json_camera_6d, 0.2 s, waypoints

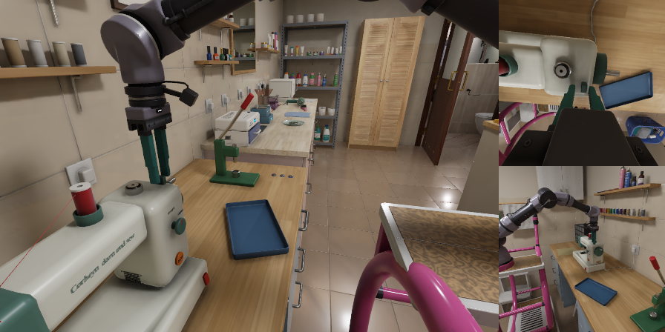R -181 16 513, 2 93 37, 26 -37 89, 26. Camera 499, -2 -93 -37
{"arm": {"position": [-0.181, 0.016, 0.513], "rotation": [-0.965, -0.080, 0.249, 0.260, -0.366, 0.893], "gripper": 0.026}}

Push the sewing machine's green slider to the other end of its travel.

{"arm": {"position": [-0.183, 0.021, 0.509], "rotation": [-0.964, -0.081, 0.254, 0.266, -0.365, 0.892], "gripper": 0.026}}
